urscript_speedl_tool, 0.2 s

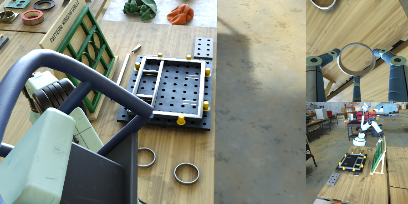R -404 979 906, 0 100 0, -99 0 -12, 89, tips 0 -54 147, 45 25 146, -45 25 146. Base. Camera 1098, 0 67 75, 100 1 0

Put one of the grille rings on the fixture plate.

speedl(in_tool([0.000, 0.000, 0.000, 0.00, 0.00, 0.00]), a=5)
rq_move(123)
set_thumb([0.000, 0.000, 0.000])
set_index([0.000, 0.000, 0.000])
set_middle([0.000, 0.000, 0.000])
set_base([-0.152, 0.049, 0.00])
